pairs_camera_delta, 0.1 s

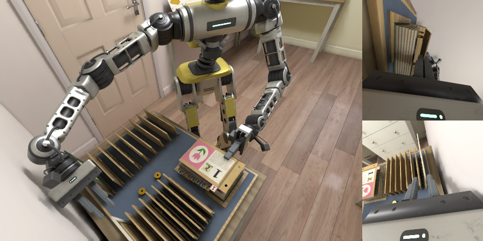R -195 225 481, 67 74 11, -64 64 -42, 24. L 162 128 655, -65 57 -50, -7 -70 -71, 1. Base. Camera 642, -7 -70 -71

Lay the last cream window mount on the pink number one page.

R: position x=+4 y=+5 z=+0 | L: position x=+0 y=+1 z=+1 rotation rx=+0.5 ry=+0.1 rz=-0.1 grip=-1 | base forward=+0 left=+0 turn_left=+0.0
